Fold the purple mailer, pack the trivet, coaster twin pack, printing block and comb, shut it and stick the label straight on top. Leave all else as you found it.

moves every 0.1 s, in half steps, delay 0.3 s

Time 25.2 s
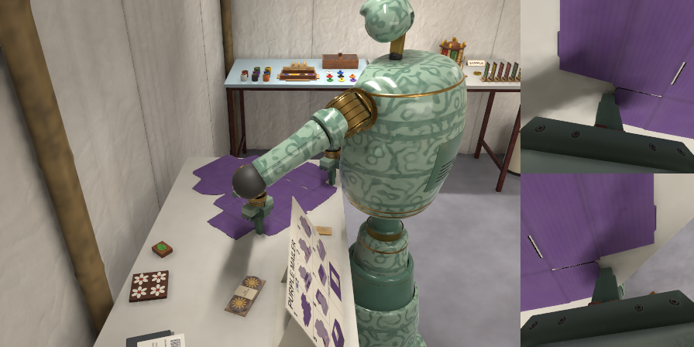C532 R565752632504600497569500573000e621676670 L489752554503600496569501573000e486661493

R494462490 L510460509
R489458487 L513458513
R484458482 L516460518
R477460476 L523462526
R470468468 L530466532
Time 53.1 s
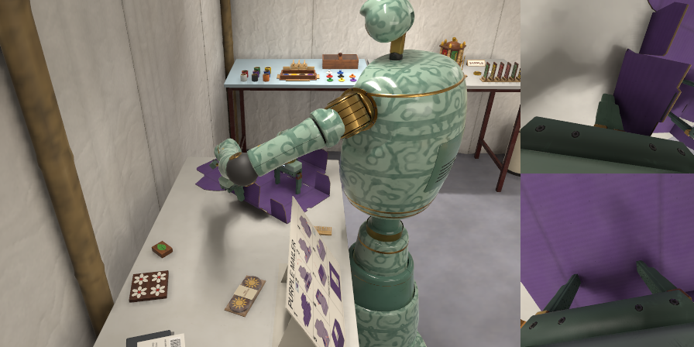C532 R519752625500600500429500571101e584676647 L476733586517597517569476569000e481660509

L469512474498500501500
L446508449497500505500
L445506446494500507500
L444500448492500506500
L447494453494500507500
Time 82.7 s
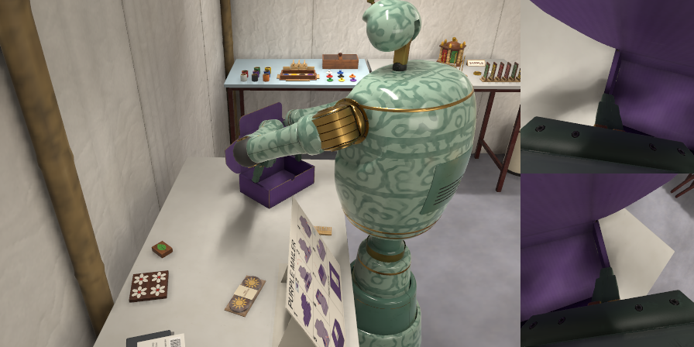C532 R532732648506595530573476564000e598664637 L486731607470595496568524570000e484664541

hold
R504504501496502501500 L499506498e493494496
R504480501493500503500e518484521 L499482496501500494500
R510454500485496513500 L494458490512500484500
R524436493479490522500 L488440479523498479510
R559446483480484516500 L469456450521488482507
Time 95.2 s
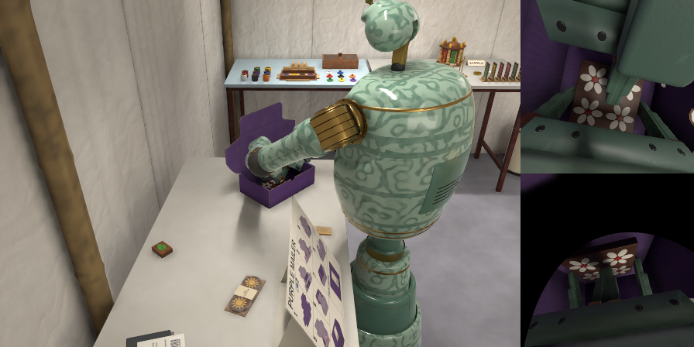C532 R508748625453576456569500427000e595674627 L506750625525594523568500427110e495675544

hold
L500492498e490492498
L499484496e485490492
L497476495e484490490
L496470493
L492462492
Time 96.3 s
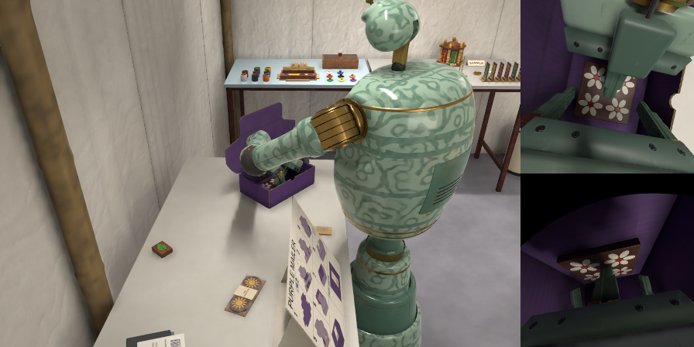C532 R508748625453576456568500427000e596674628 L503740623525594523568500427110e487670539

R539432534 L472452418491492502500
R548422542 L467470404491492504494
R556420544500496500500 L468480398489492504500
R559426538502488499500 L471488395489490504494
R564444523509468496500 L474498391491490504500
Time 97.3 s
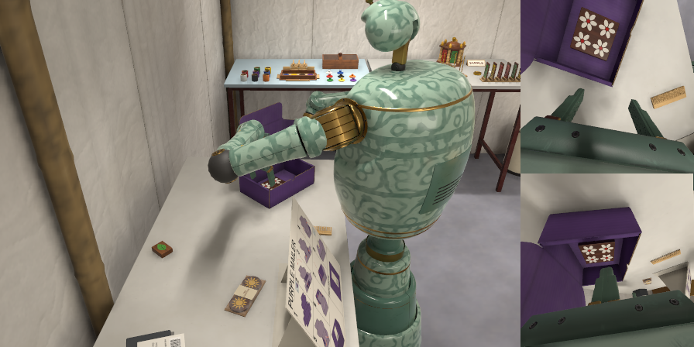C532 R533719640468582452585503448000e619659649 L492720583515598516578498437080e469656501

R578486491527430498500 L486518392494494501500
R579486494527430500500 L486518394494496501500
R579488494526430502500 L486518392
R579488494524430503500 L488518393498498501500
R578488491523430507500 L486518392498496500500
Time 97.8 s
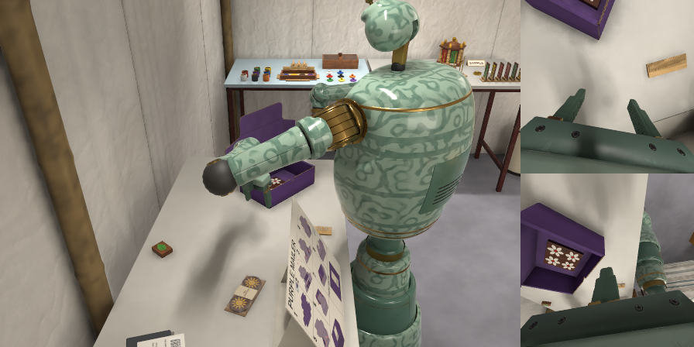C532 R555715638500594465599506515000e627653652 L488725551512599510582496443076e470649478

R576488493522430509500 L488518394496496501500
R576488493520430511500 L488518394495496503500
R576490493518432512500 L488520394495494503500
R576490493515434514500 L486520392495492505500
R569490493513438513500 L486520392494490507500
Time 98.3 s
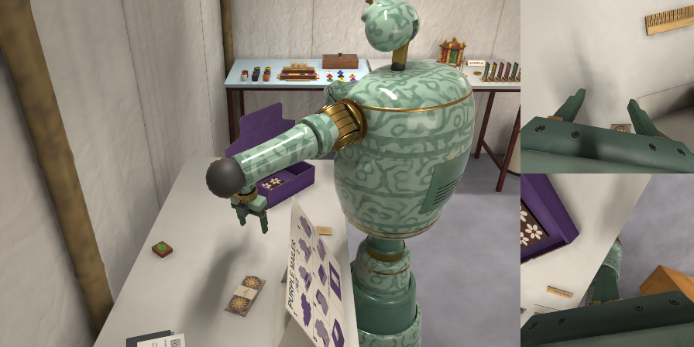C532 R573712636507599487575503566000e642650653 L485730526511599508583496445076e477635459

R544492496508460508500 L488520393494488507500
L488520393494486509500
R500500500500498500500 L488520394492486508500e521470478
L488518401492486506500
L494510439495492505500
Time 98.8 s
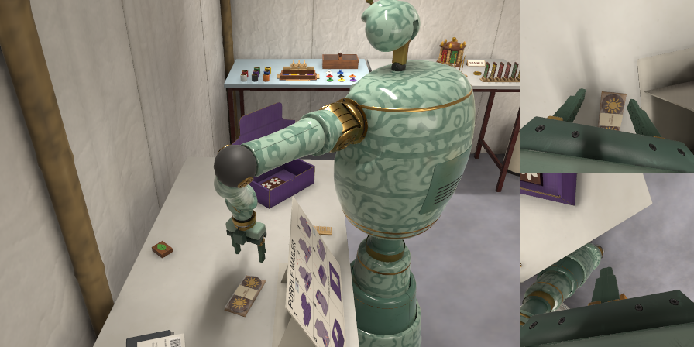C532 R589710635500600500535500594000e659648650 L482736495504600504589499454076e483622450

hold
R500500500 L500500500
hold
hold
hold
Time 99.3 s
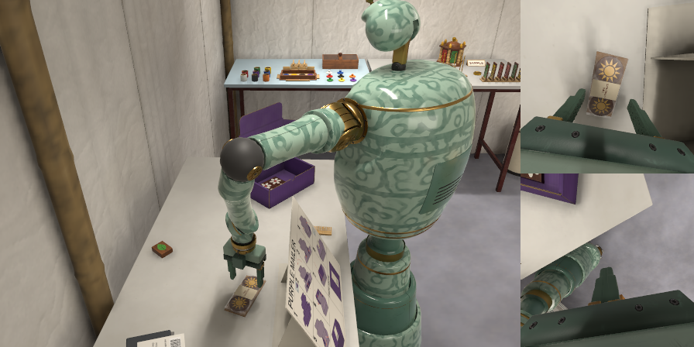C532 R589710635500600500535500594000e659648650 L480738481500600500591500459076e485619448

L496526499
L495552497
L497558497
L499548498
L500534498500498500500
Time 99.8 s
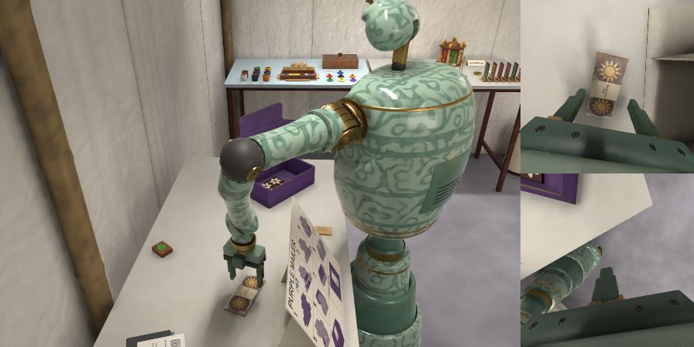C532 R589710635500600500535500593000e659648650 L480742481500600500591500459076e483623450

L500520500
L500508500
hold
hold
L500500500500500500497
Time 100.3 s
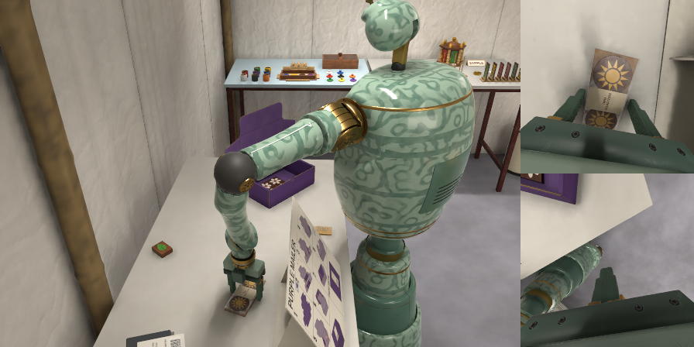C532 R589710635500600500535500593000e659648650 L479752481500600500592500460076e481630453

hold
L500500500500500500497
hold
L500498500500500500497
hold
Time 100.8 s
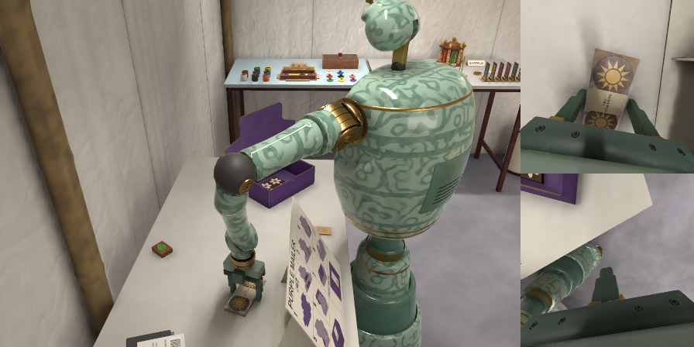C532 R589710635500600500536500593000e659648650 L479752481500600500592500460070e481630453

L500500500500500500497
L500500500
L500500500500500500497
hold
L500496500500500500497
L500480500500500500497
L500460500500500500497
L500440500500500500497
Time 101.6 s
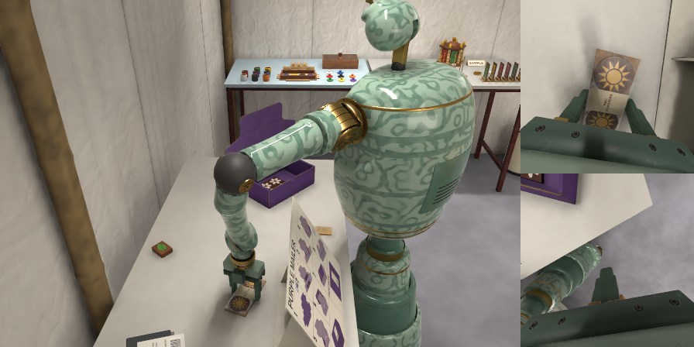C532 R589710635500600500535500593000e659648650 L479752481500600500592500460065e481630453

L502432500500500500497
L502452500500500500497
L500482500500500500497
L500500500500500500497
L500502500500500500497
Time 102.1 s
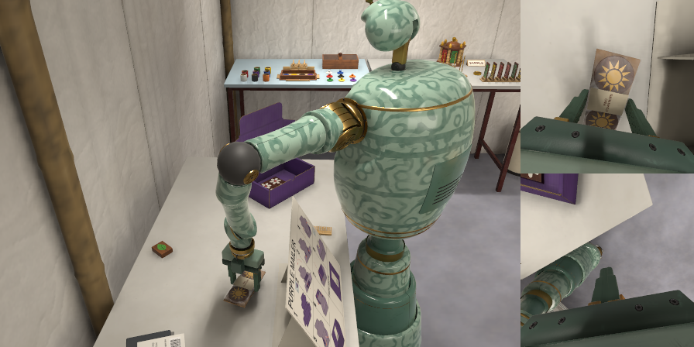C532 R589710635500600500536500593000e659648650 L479738481500600500592500460065e485619449

L502500499500500500497
L500498498500500500497
L500498500500500500497
L500500500500500500497
L503498507500500500497
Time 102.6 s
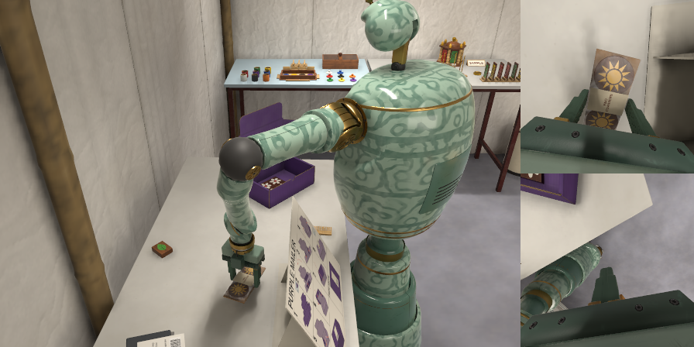C532 R589710635500600500535500593000e659648650 L479738481500600500592500460065e485619449

L509490543500504498497
L513482585500510498497
L516478606500512498497
L518478607500512498497
L518480607500512498497
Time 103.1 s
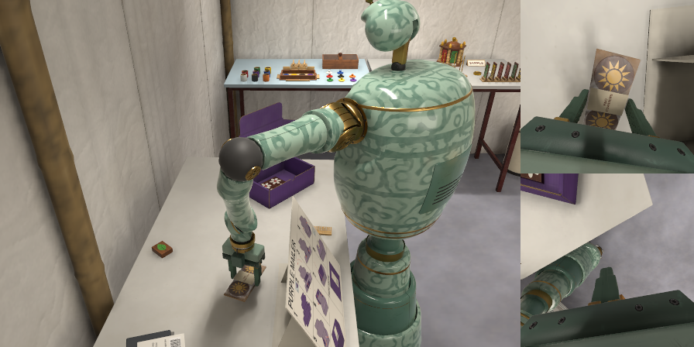C532 R589710635500600500536500593000e659648650 L481737490501600500590499457065e484621450

L520480609500512500497
L520478607500510500497
L520478607500508498497
L518478607500508498497
L519480605500508500497e471556580
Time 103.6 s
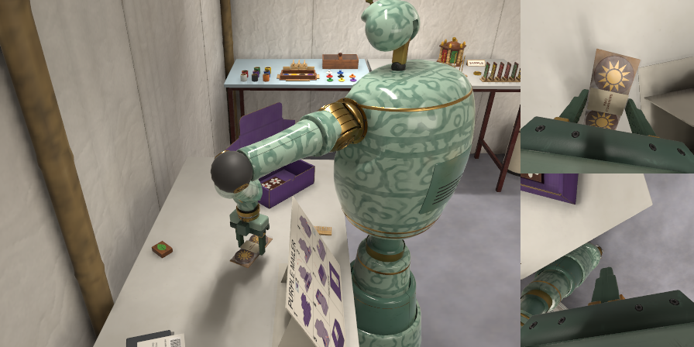C532 R589710635500600500536500593000e659648650 L485732515502600500586498448065e477635459

L520480607500508502497
L518480607500506502497
L521482605500506502497
L521484605500508502497
L521486605499508504497
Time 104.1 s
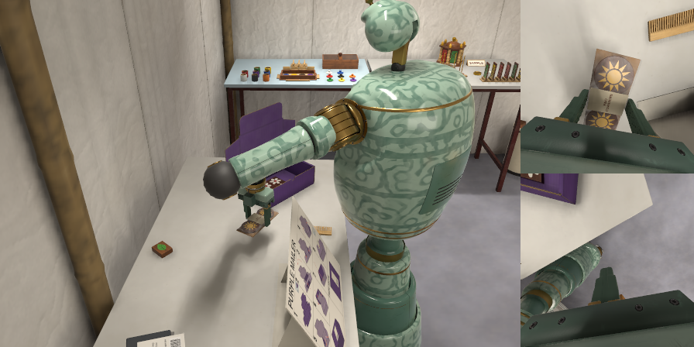C532 R589710635500600500536500593000e659649650 L490726547502600499582498442065e470650480

L520486609499508504497
L520488609501508504497
L520488609501508504497
L518492607501508504500
L518496609501508502500
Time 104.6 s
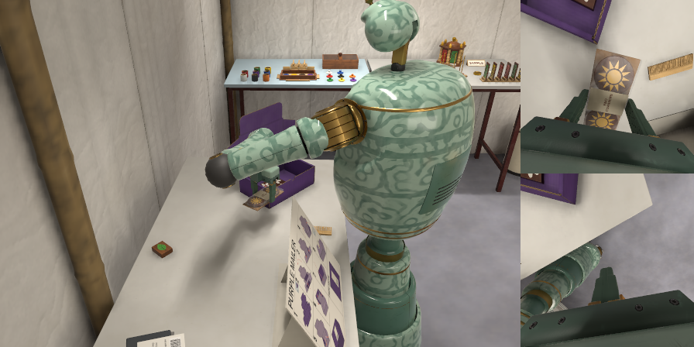C532 R589710635500600500536500593000e659649650 L495722575500600498577499437065e469658510

L518502609502508500497
L517504611504508499497
L518506609504508499497
L516512606506508499500
L513532585506508499500
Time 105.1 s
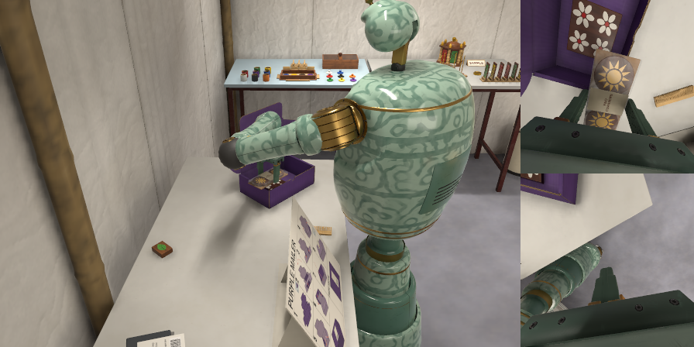C532 R589710635500600500536500593000e659649650 L500722604499600498573499431065e479659537

L507556557
L501576529
L500586508502502500500
L498580500
L497568497
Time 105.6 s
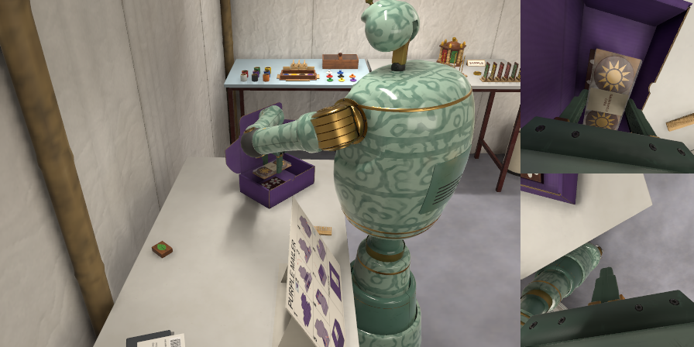C532 R589710635500600500536500593000e659649650 L503730623500600499569499428065e494664553

L497546497
L499528498
L499512498
hold
hold
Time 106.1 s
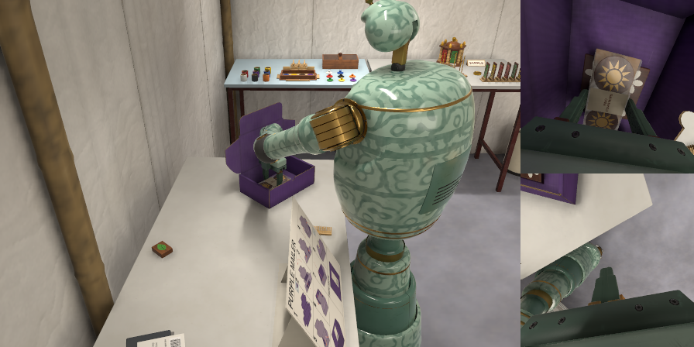C532 R589710635500600500535500593000e659649650 L503747623500600500569500427065e501670555

hold
hold
L499500498
L499502498
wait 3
L500502498500500502511
hold
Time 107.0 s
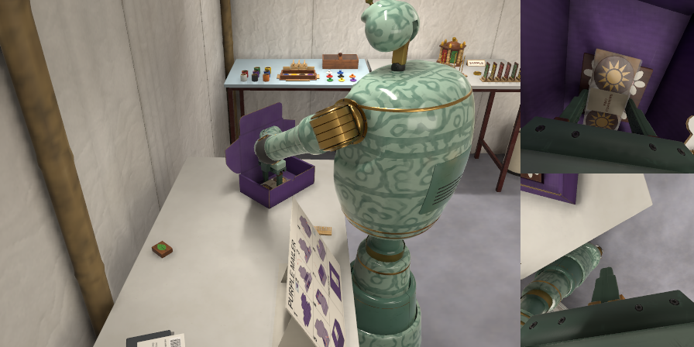C532 R589710635500600500536500593000e659649650 L503748623501600500569500427065e501670555

hold
L500498500
L500494500
L500476500
L500454498
L499424498
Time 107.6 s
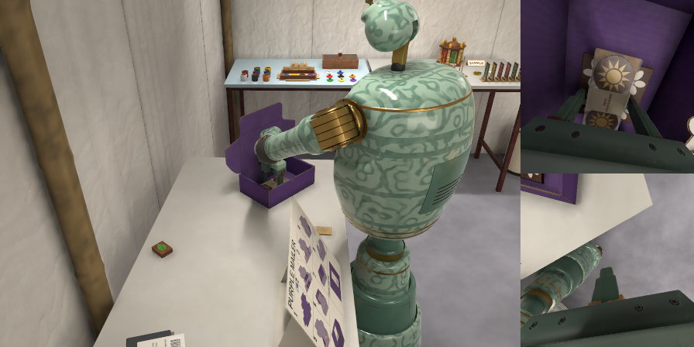C532 R589710635500600500536500593000e659649650 L503748623500600500569500427076e501670555

L497404493500496498500
L486408472502478499500e437462463
L472430444505458497497
L457456420509442496500
L447474408512432494500
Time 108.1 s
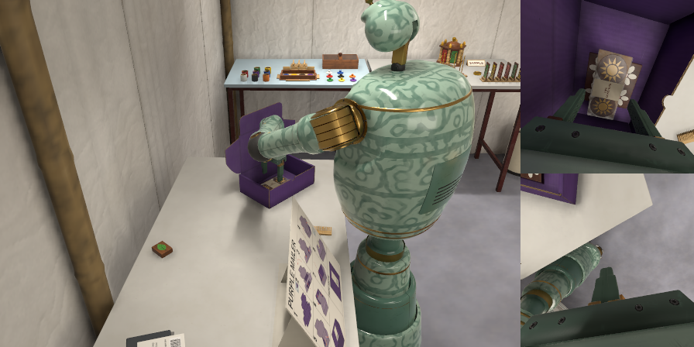C532 R589710635500600500535500593000e659648650 L502729621500600502573501432076e490663549

L441488408512428494500
L435494415512426493500
L426500421514426493500
L419506424513426495500
L414508429512426494500
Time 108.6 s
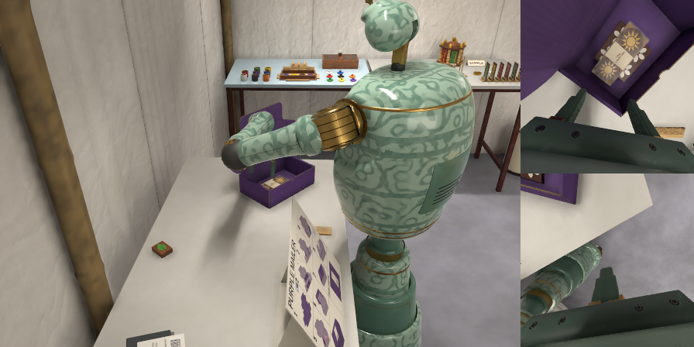C532 R589710635500600500535500593000e659648650 L488722599499599513599503485073e473660522

L411510432511426496500
L413512435510428500500
L413514435509426504500
L413516435506426508500
L413516435506426512500
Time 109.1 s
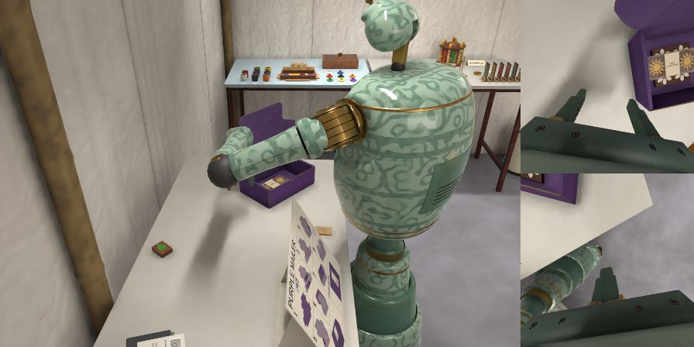C532 R589710635500600500536500593000e659648650 L465724580490597521586498551073e469658498

L414516437505426513500
L416516435505426513500
L418516436505426515500
L419518434503426515500
L419518434501424515500
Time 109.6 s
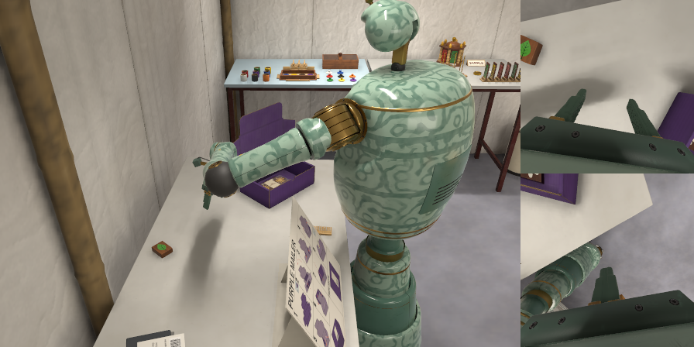C532 R589710635500600500536500593000e659648650 L445728565471595514541500591073e470656488

L421518434499424512500
L423518435497426512500
L421518434497424512500e499512541
L421518434495424511500e499512557
L426516438494430509500
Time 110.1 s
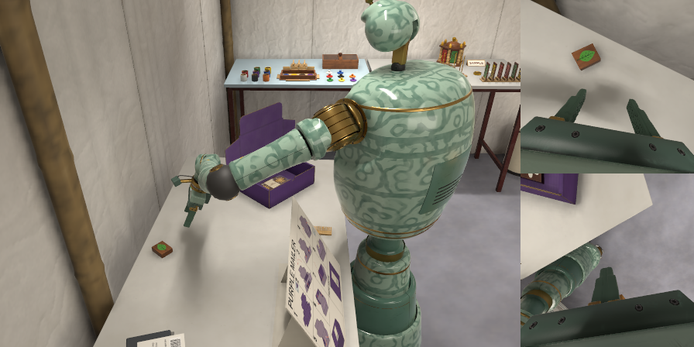C532 R589710635500600500536500593000e659648650 L422734545458590486467500595073e471659490

L458508461495458505500
L487502487498484501500
L500498500
hold
hold
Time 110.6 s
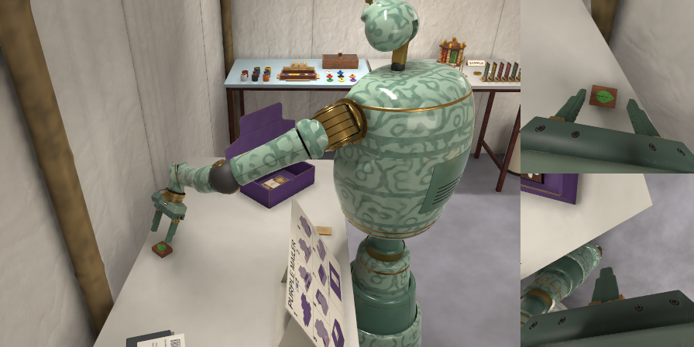C532 R589710635500600500535500593000e659648650 L408737532466587464428500569073e471662502

hold
hold
hold
L501498502
hold
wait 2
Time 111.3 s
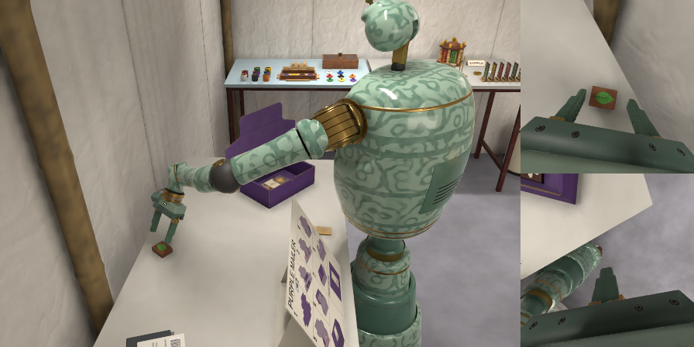C532 R589710635500600500536500593000e659648650 L408737533465587464428500569073e471662502

L501522494500498500500
L502546492
L504554493500498500500
L501546496
L500534498
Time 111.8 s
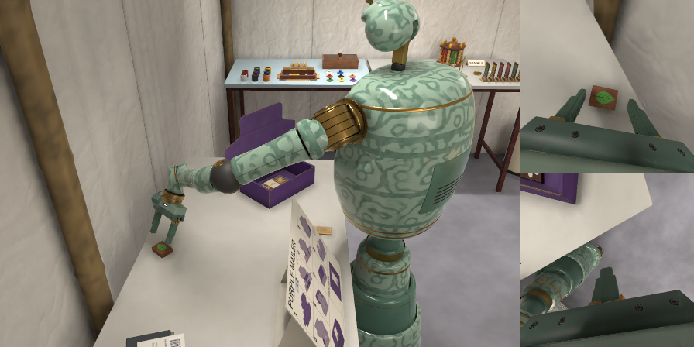C532 R589710635500600500536500593000e659648650 L408743532466587463427500568073e472664504

L500522500
L500510500
hold
hold
L500498498500500500460
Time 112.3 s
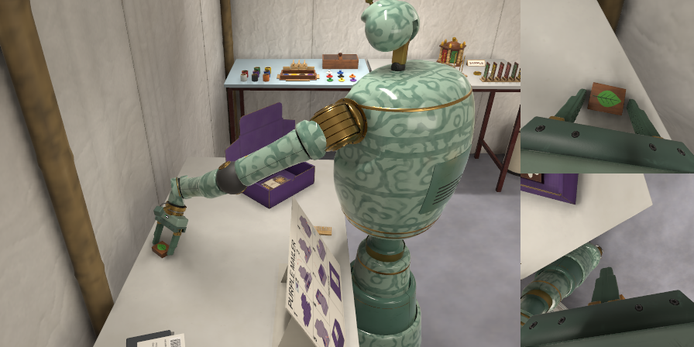C532 R589710635500600500536500593000e659648650 L408750532466587463427500568073e474668509

L500498498500500500460
L500498500500500500460
L500500500500500500490
L502496500500500500490
L502480500500500500490
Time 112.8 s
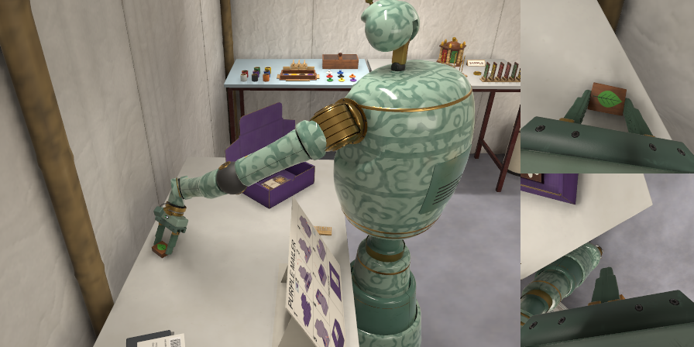C532 R589710635500600500536500593000e659648650 L408750531466587463427500568057e474668509

L500460498
L500440498
L500434498
L500454498
hold
